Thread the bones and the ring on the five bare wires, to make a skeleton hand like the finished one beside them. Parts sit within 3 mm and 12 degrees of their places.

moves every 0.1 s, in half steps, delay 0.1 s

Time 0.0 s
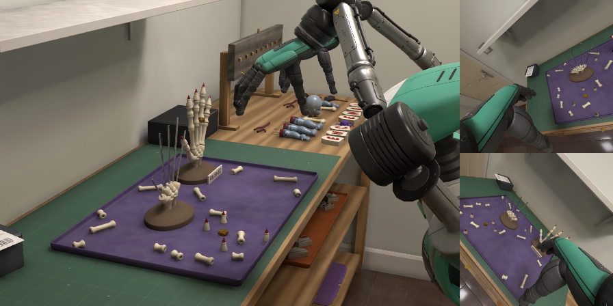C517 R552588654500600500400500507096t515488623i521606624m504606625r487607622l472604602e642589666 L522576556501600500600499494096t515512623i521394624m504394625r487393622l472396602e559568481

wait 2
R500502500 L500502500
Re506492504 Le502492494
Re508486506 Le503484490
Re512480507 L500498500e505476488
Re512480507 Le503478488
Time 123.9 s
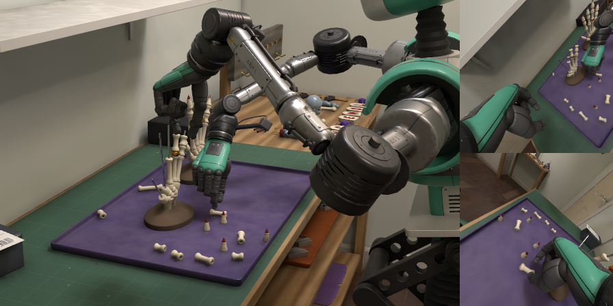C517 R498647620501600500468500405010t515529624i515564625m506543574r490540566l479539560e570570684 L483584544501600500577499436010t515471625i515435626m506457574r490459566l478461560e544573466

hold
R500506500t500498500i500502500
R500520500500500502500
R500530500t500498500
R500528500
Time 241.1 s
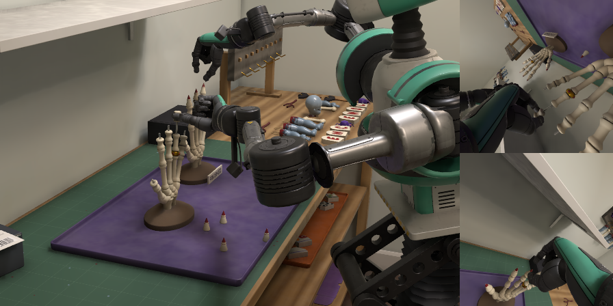C517 R487583674471592527433461563011t515529624i515565625m506544574r490540566l479539560e580553704 L476600625406499534467484407000t515464624i516442625m507455563r489457556l478458551e523588504

L498524496
L498532494
L498528494
L498518496
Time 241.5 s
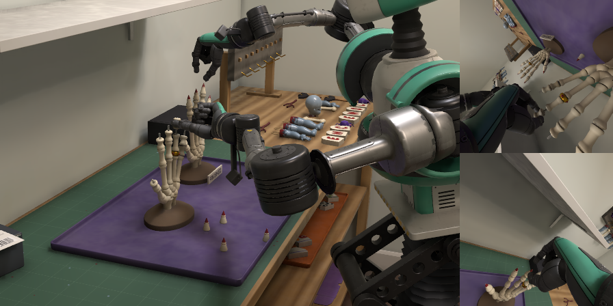C517 R487583674471592527433461563011t515529624i515565625m506544574r490540566l479539560e580553704 L476606624406499534467484407000t515464624i516442625m507455563r489457556l478458551e525592504

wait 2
Lt501493498i501506498
Lt500498499i500502499
L500500500t500501500i500499500
Lt500501500i500499500
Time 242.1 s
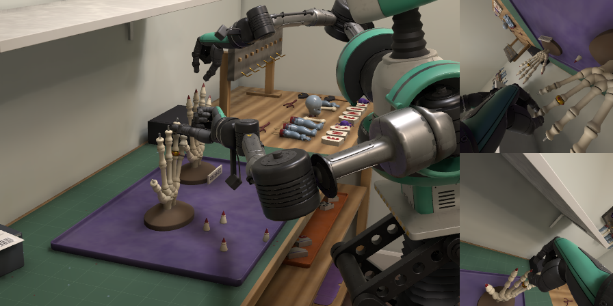C517 R487583674471592527433461563011t515529624i515565625m506544574r490540566l479539560e580553704 L476607624406499534467484407002t515464624i516441625m507455563r489457556l478458551e525593503

L500500500t500502500i500498500
Lt500502500
Lt500505500i499495500m500500502r500501501l500501501
Li499496500m500499504r500500503l500500503
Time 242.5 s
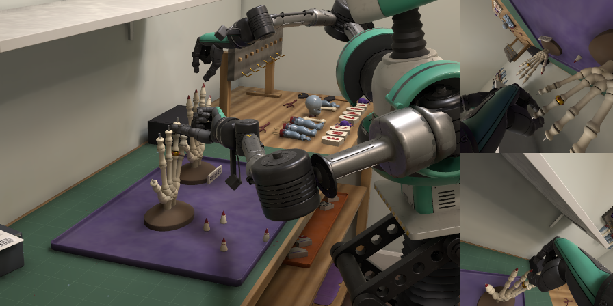C517 R487583674471592527433461563011t515529624i515565625m506544574r490540566l479539560e580553704 L476607624406499534467484407005t515467624i516439625m507455563r489457556l478458551e525593503

Lt500504500m500501506r500502506l500501504
Lm500503506r500501503l501503504
L502498500m499501506r501503504l501502505
L512494495m499500505r500501505l500500503
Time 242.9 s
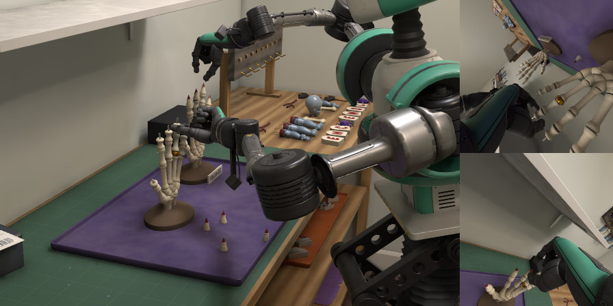C517 R487583674471592527433461563011t515529624i515565625m506544574r490540566l479539560e580553704 L476607624406499534467484407010t515471624i515435625m507457570r490459561l478461555e525593503

L526490491500500498500m500500502l500499503
L543492484497500486500m500500502r500500502l501500502
L555496475493498476500r500500501e495450476
L554508469490498466500e495442476
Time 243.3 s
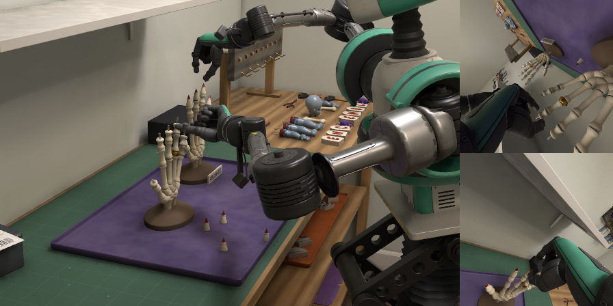C517 R487583674471592527433461563011t515529624i515565625m506544574r490540566l479539560e580553704 L482606622406505534466485407010t515471624i515435626m506457573r490460566l479460559e525588500

L548518469488496463500
L540524468488496459500
L540526470490496458500
L538526468490496460500
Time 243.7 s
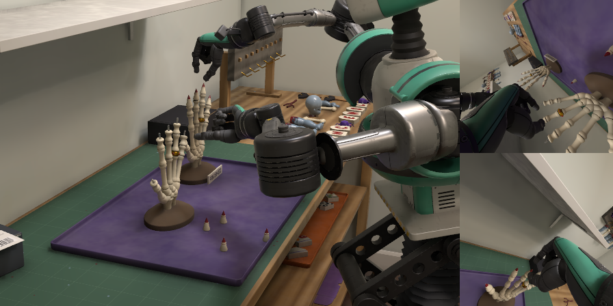C517 R487583674471592527433461563011t515529624i515565625m506544574r490540566l479539560e580553704 L491610616409528531464486408011t515471624i515435625m506457574r490460566l479461560e525580497

L538528470488498461500
L536528468488498461500
L536528468488496459500
L534528468488496459500e507462486
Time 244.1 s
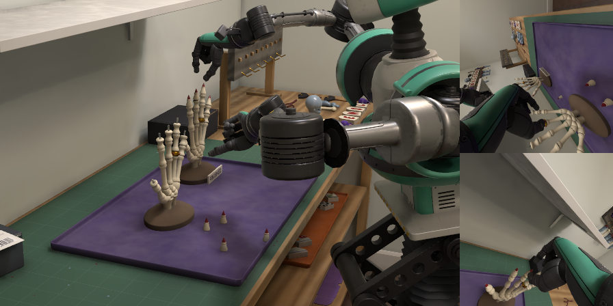C517 R487583674471592527433461563011t515529624i515565625m506544574r490540566l479539560e580553704 L499616610420555526463490408011t515471624i515435626m506457574r490460566l479461560e526573493

L535530470488496459500e506464492
L537532470490496460500e507472488
L536532468490496460500e507482488
L534530468488498461500
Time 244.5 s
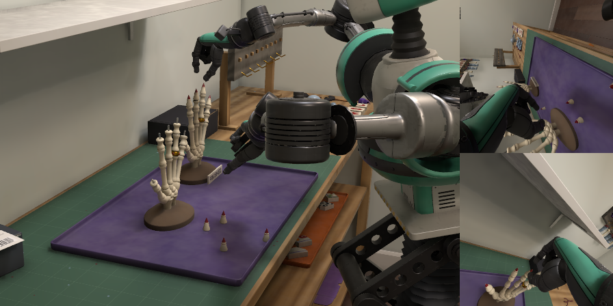C517 R487583674471592527433461563011t515529624i515565625m506544574r490540566l479539560e580553704 L507623603439577519463493407011t515471624i515435625m506457574r490460566l479461560e527566490

L534532468488498459500
L533532470488496459500
L533534470488496459500
L535534470488496459500
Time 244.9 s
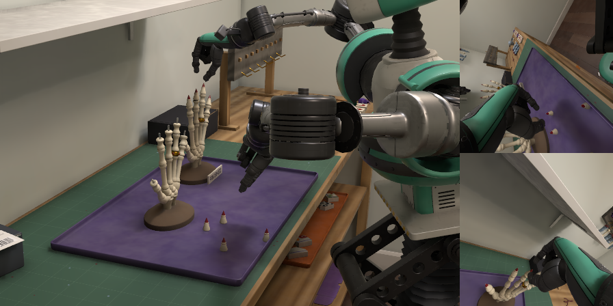C517 R487583674471592527433461563011t515529624i515565625m506544574r490540566l479539560e580553704 L516631596465593510464497407011t515471624i515435625m506457574r490460566l479461560e529566488

L533534470490496460500
L531536472490496462500
L527538475490498466500
L517536483493498474500
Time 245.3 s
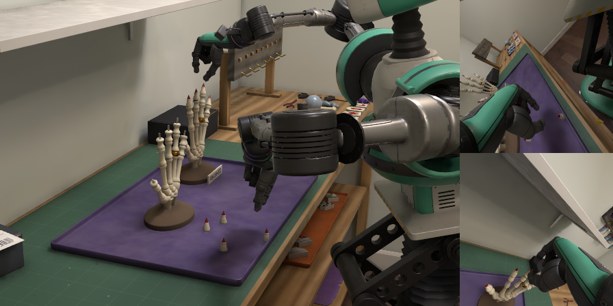C517 R487583674471592527433461563011t515529624i515565625m506544574r490540566l479539560e580553704 L524639589492600503466500406011t515471624i515435626m506457574r490460566l479461560e529572486

L508530492495500486500
L504518498498500494500
hold
hold
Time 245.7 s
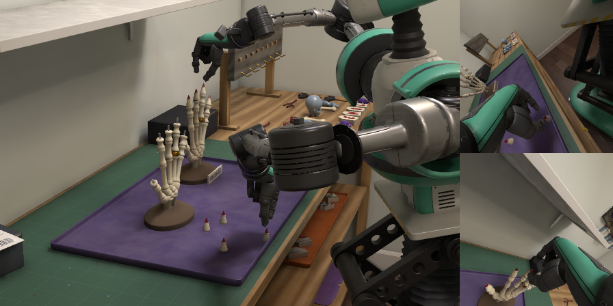C517 R487583674471592527433461563011t515529624i515565625m506544574r490540566l479539560e580553704 L526644588502600500466501406011t515471624i515435625m506457574r490460566l479461560e529576487

hold
L498518502t500504500i500497500e496502504
L496534502e496510508
L496538502e496514508
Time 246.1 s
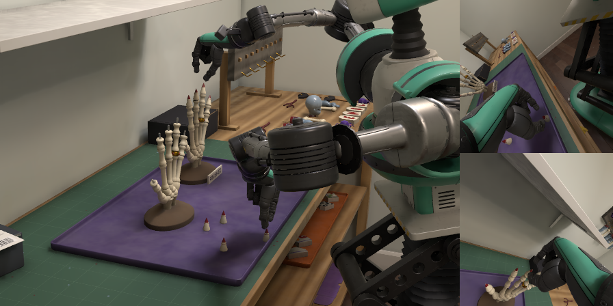C517 R487583674472592527433461563011t515529624i515565625m506544574r490540566l479539560e580553704 L526648588502600500466501406014t515474624i515433625m506457574r490460566l479461560e529576487

L498530500500500502500
L502522500
L502512500
hold
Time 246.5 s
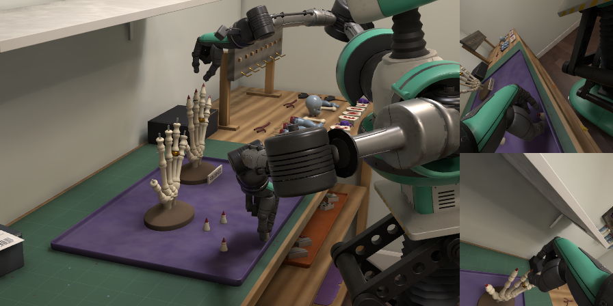C517 R487583674471592527433461563011t515529624i515565625m506544574r490540566l479539560e580553704 L526652588501600500466500406016t515475624i515432626m506456574r490460566l479461560e528578488

hold
hold
Lt500495500i500505500
hold
Lt500495500i500506500
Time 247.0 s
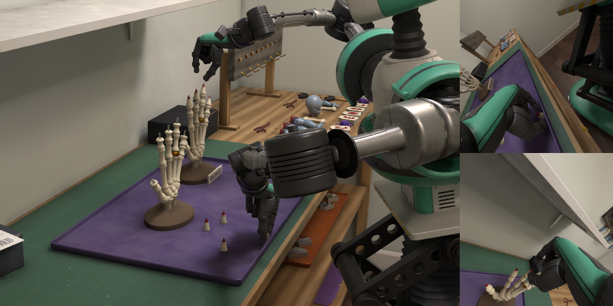C517 R487583674471592527433461563011t515529624i515565625m506544574r490540566l479539560e580553704 L526653588501600500466500406011t515472624i515435626m506457574r490460566l479461560e528579488

Lt500496500i500506500
Lt500496500i500506500
Li501506500
Lt500496500i501506500
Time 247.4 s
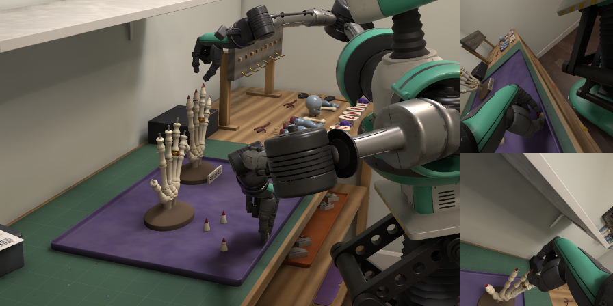C517 R487583674471592527433461563011t515529624i515565625m506544574r490540566l479539560e580553704 L526653588501600500466500406004t515468624i516441626m506457574r490460566l479461560e528579488

Lt500496500i501506500
Lt501497499i501504498
Lt501493497i501508496m500500497r500499498l500500498
Lt501491497i501508496r500500497
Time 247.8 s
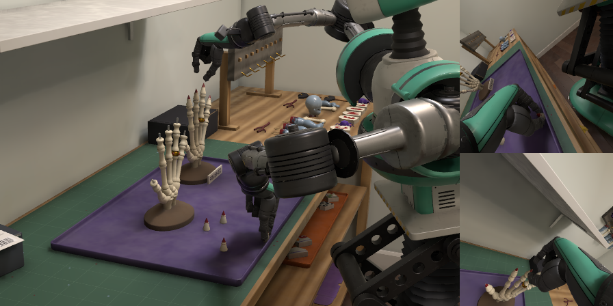C517 R487583674471592527433461563011t515529624i515565625m506544574r490540566l479539560e580553704 L526653588501600500466500406002t515467624i516444626m506456573r490460566l479461559e528578488

Lt500490497i501509497m500500497l501500497
Lt500491498m500500497r500500497
Lm500500497r500500497l501499498
Lm500500497r500500497l500500498
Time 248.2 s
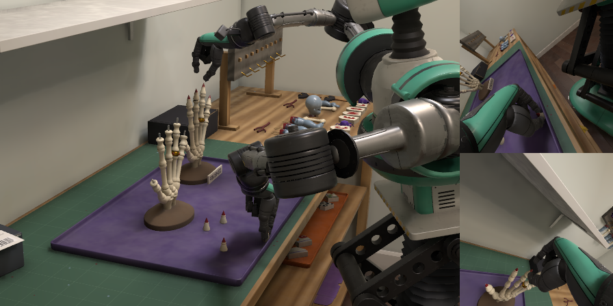C517 R487583674471592527433461563011t515529624i515565625m506544574r490540566l479539560e580553704 L526653588501600500466500406001t515466624i516444626m506456569r490460562l479460556e528579488

L500492500
L498478500m500500497r500500497l500500498
L488456505
L471436516
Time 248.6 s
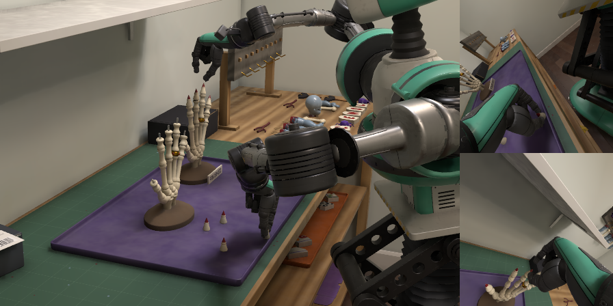C517 R487583674471592527433461563011t515529624i515565625m506544574r490540566l479539560e580553704 L525648588501600500466500406001t515466624i516444626m506456566r490460559l479460554e528577488

L449422527m500500497r500499498l500499498e487470523
L434416533e482470535
L426418538500498500500e480472541
L424420538500494500500m500499499r500499499l500499499e480474545
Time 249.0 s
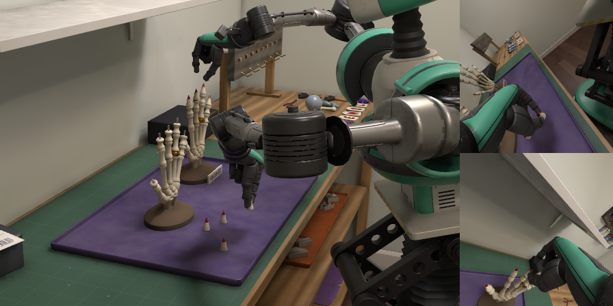C517 R487583674471592527433461563011t515529624i515565625m506544574r490540566l479539560e580552704 L514634593501600500466500406001t515466624i516444626m506456564r490459557l478459552e526572492

L422420540500486500500e484470545
L422420540500480500500e486466547
L422420540502476500500r499498499e489464549
L424422538502476500500
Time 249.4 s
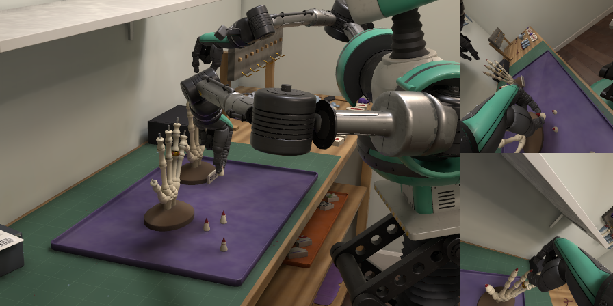C517 R487583674471592527433461563011t515529624i515565625m506544574r490540566l479539560e580553704 L496616602501600500479501402001t515466624i516444626m506455563r490458556l478458551e522565504

L422422538500476502500
L422422540500474502500
L424424538500474502500
L428428536500478502500e500466574
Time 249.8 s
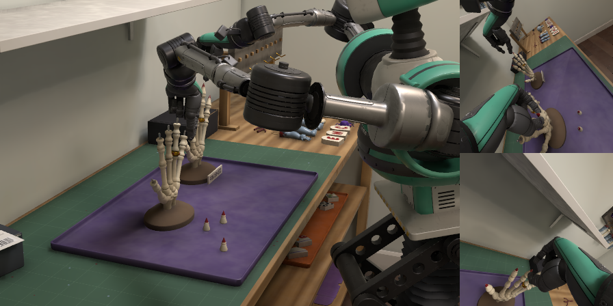C517 R487583674471592527433461563011t515529624i515565625m506544574r490540566l479539560e580553704 L479600610501600501496501400001t515466624i516444626m506455563r490457556l478458551e521559517

L439448529500484502500e503474566
L461476520500490500500
L480498509500494500500
L492504502
